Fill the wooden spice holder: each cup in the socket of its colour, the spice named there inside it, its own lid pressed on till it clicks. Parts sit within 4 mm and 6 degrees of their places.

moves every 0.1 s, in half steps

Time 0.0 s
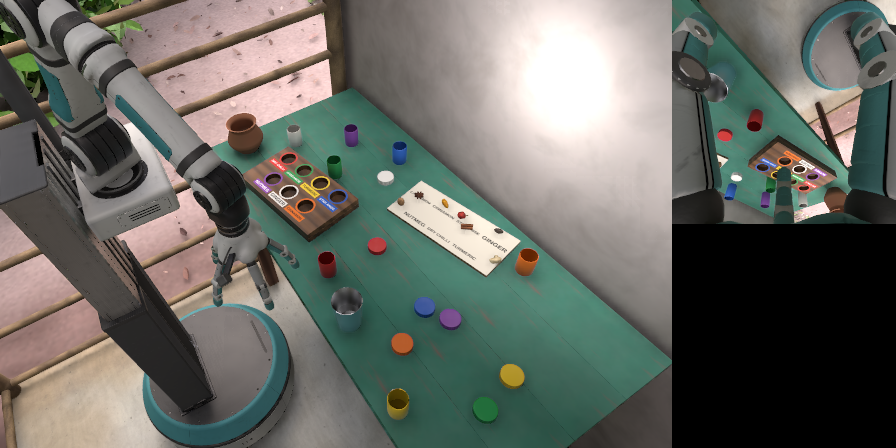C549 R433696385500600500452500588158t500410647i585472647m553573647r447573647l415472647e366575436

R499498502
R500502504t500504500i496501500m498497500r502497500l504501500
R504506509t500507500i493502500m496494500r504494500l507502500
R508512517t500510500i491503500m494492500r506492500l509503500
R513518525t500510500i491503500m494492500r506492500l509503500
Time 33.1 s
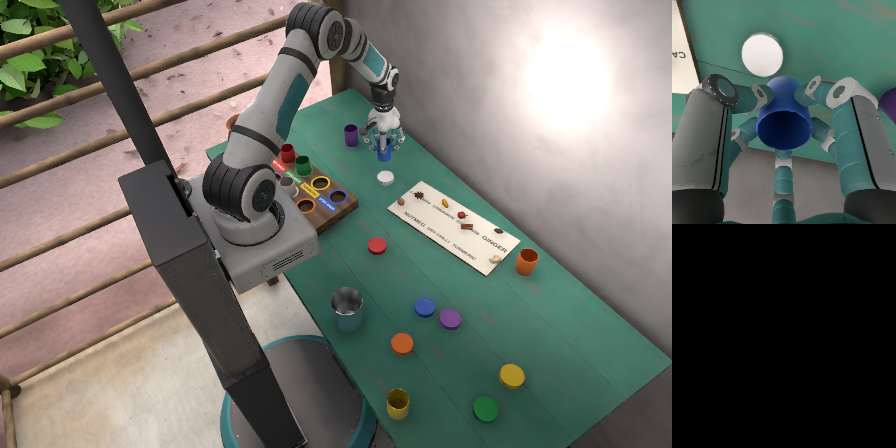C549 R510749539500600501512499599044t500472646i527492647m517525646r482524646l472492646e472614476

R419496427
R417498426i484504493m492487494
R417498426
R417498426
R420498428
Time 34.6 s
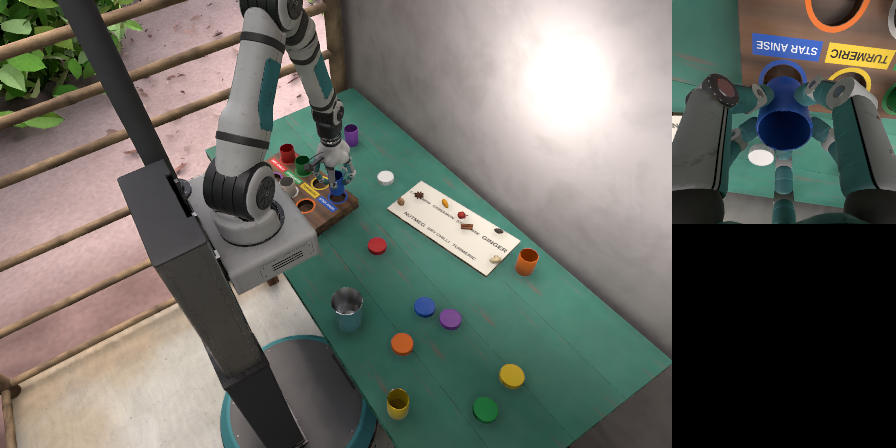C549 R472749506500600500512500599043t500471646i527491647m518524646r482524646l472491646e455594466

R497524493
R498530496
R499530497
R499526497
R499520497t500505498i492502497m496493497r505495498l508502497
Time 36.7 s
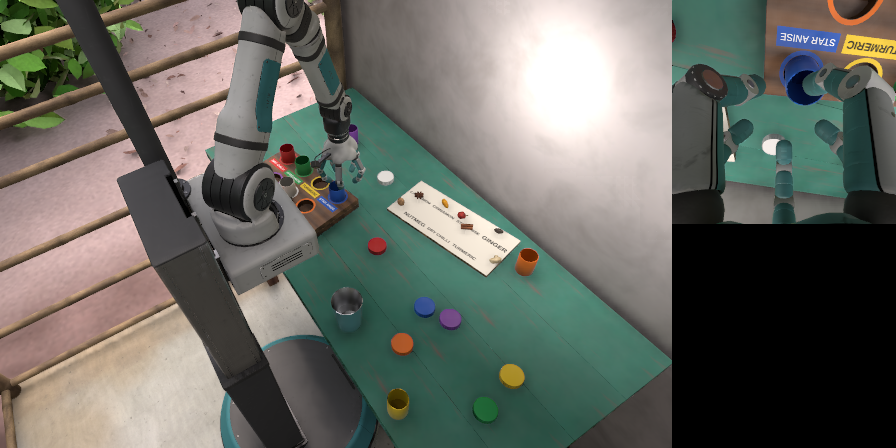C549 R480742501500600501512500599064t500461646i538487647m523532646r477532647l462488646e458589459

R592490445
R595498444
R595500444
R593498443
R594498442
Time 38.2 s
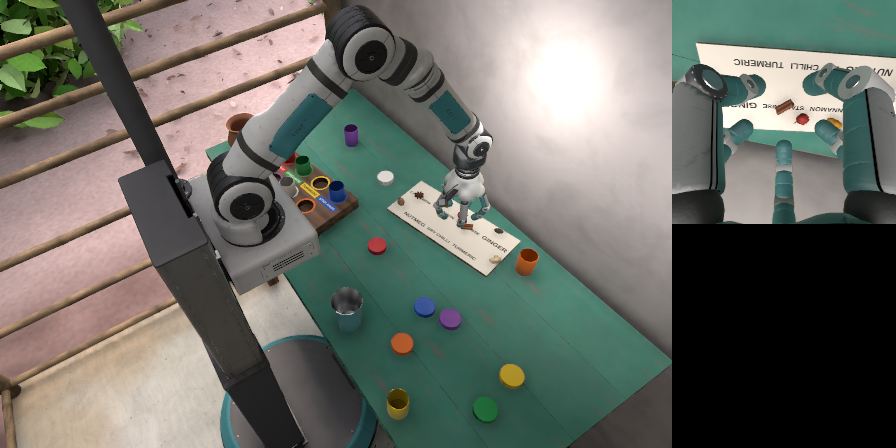C549 R560741456499600500512500599064t500461646i538487647m523532646r477532647l462488646e496602433

R593500443
R594498446
R594500446
R592504445
R589510446
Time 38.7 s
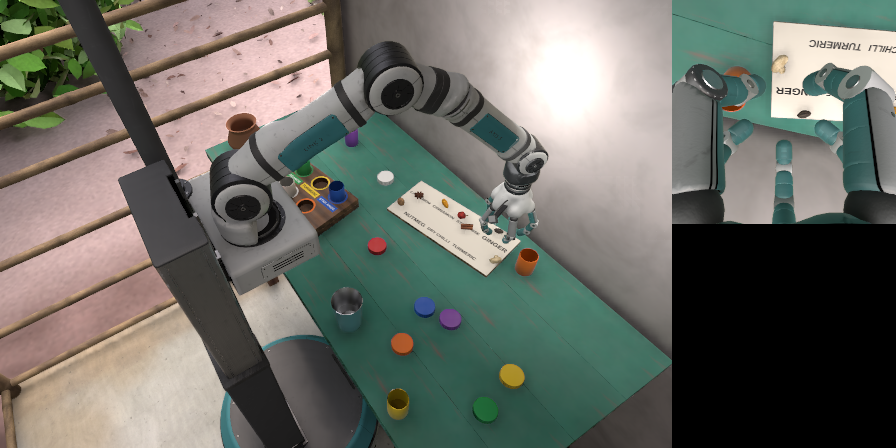C549 R586742441499600500512500599064t500461646i538487647m523532646r477532647l462488646e508616426

R582522450
R564532463
R537534479
R514526490
hold
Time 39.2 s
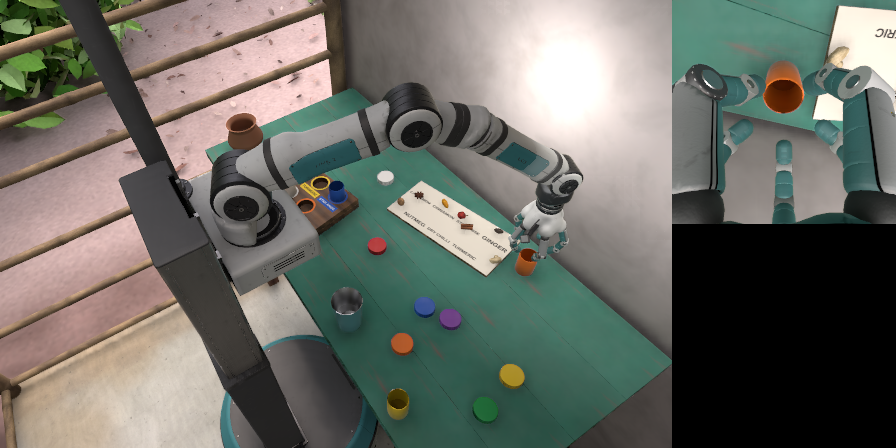C549 R601750433499600500512500599064t500461646i538487647m523532646r477532647l462488646e515633422

R497500501
hold
hold
hold
hold
R494498501
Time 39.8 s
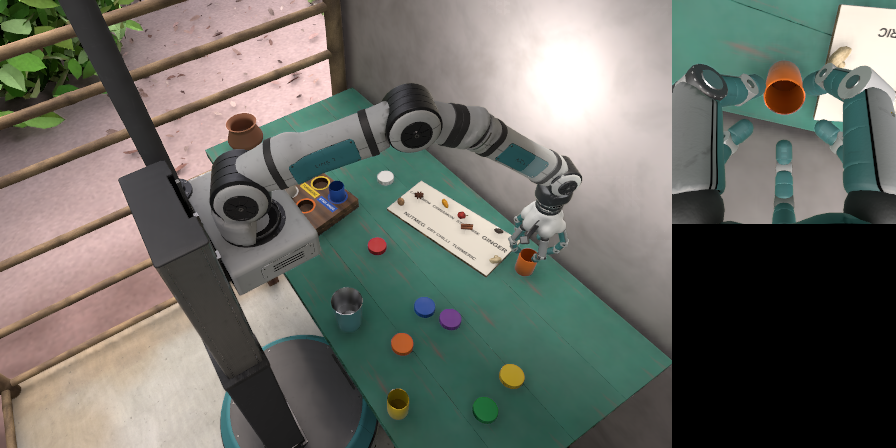C549 R601750433500600500512500599064t500461646i538487647m523532646r477532647l462488646e515633422

hold
hold
hold
R497510501
R499526502
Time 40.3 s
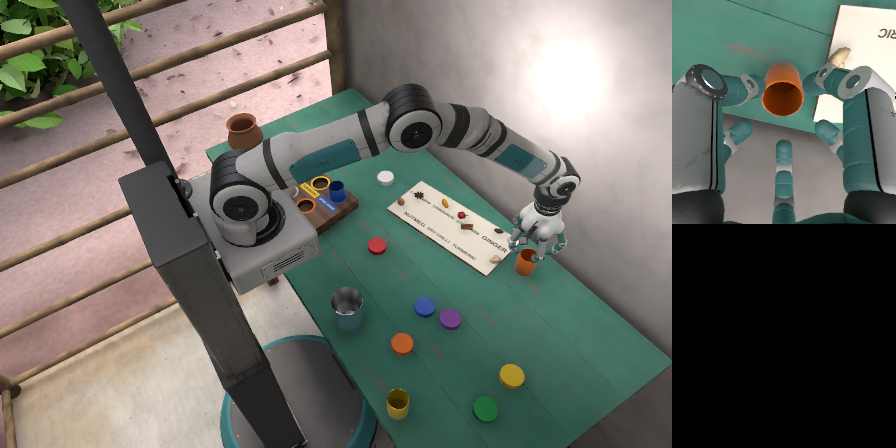C549 R601752433500600500512500599064t500461646i538487647m523532646r477532647l462488646e516633422

R500540500
R498544499
R498540499
R498532499t500501500i498501500m500499500r501498500l501500500
R498522499t500505500i495502500m498497500r503496500l504501500
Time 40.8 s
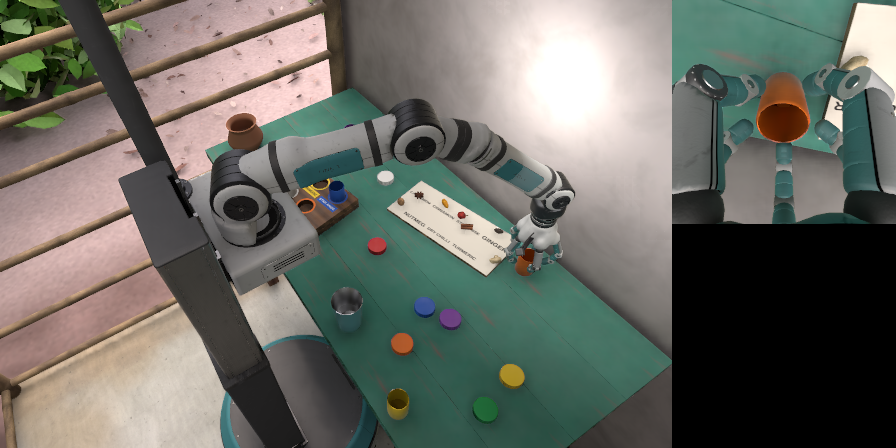C549 R601763433500600500512500599062t500461646i537488647m523532646r477531647l463488646e518642422

R497514501r503496500
R497506501t500505500i495502500m498497500r503496500l504502500
Rt500505500i495502500m498497500r503496500l504502500
Rt500505500i495502500m498497500r503496500l504502500
Rt500505500i495502500m498497500r503496500l504501500
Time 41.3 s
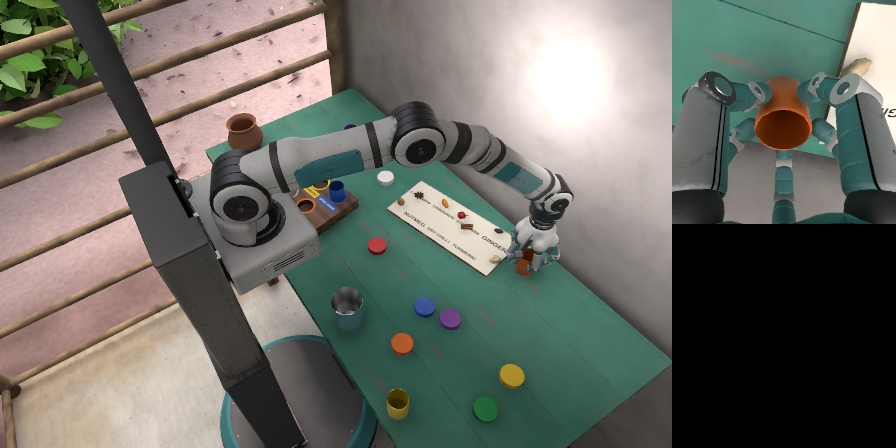C549 R601765433500600500512500599049t500469647i530491647m520528646r481526647l469490646e518643422

Rt500499500i495502500m498497501r500499500l504501500
Rt500499500i499500500m498497501l504501501
Rm497496500l500499500
Rm497495500l499500500
Rt500503499i494502498m497497498r503496498l505502498
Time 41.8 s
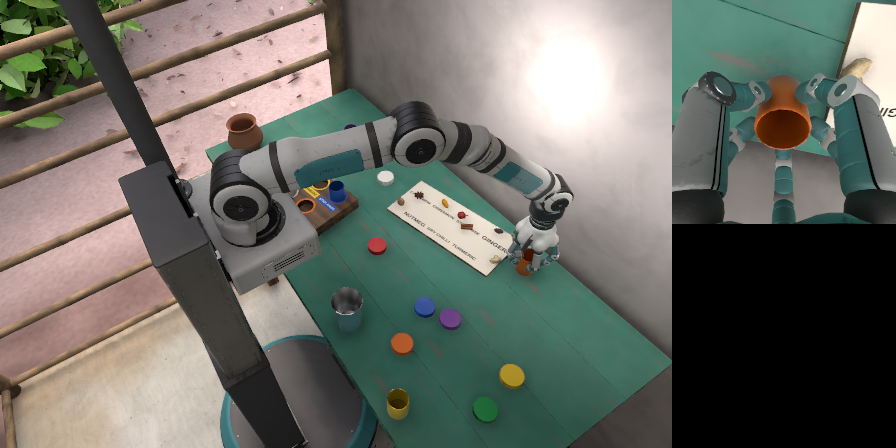C549 R601764433500600500512500599045t500469647i528491647m517524647r481525647l470490647e518643422

Rt500507497i489504496m494493496r507491496l512504496
Rt500511495i484505493m491488493r510487493l517506493
Rt500511495i484505492m491487493r510487493l517506492
Rt500510496i485505493
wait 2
R494478501
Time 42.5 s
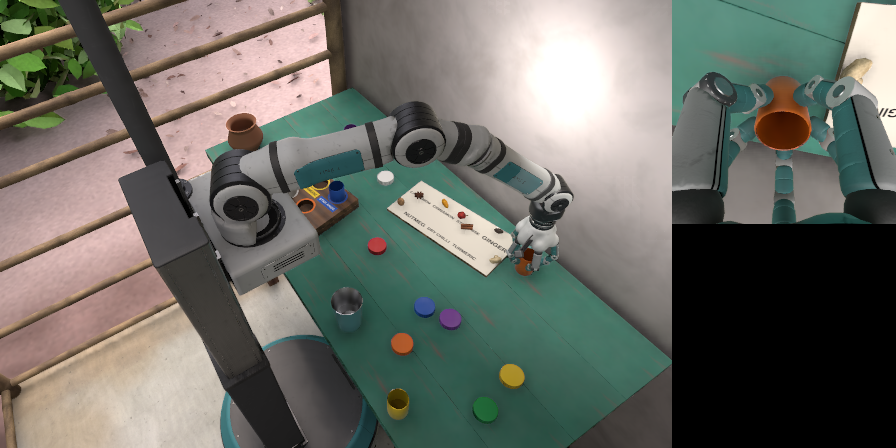C549 R601765433500600500512500599043t500471646i526491646m517523646r483524646l471491646e518643422

R486456503
R465438513
R442434524
R420448532
R405468537
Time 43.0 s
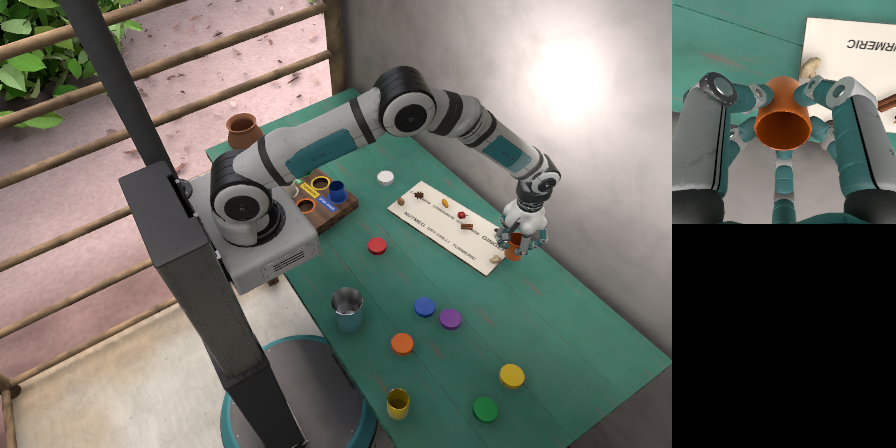C549 R592752437500600500512500599043t500471646i526491646m517523646r483524646l471491646e511623425

R400484541
R399492542
R399498542i486506494m490488493r508487494
R399498542
R398498541
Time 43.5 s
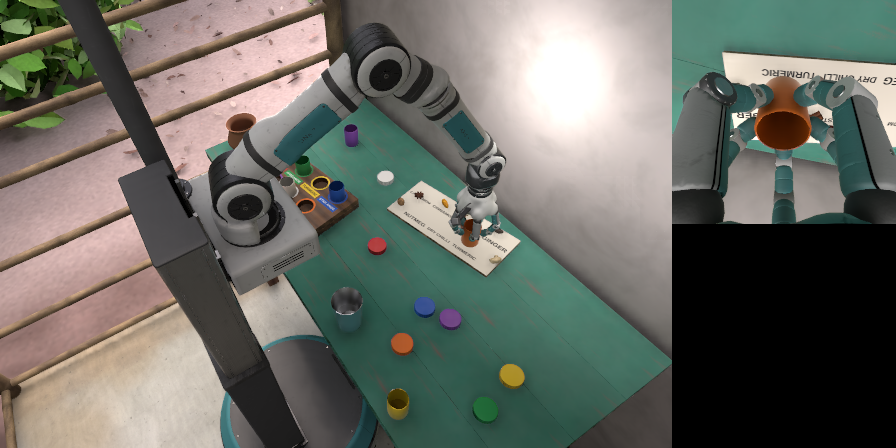C549 R562749450500600500512500599043t500471646i526492646m517523646r482524646l471491646e500607431

R399498540500502500500
R399498540
R400498541
R400500541501500503500
R400500541
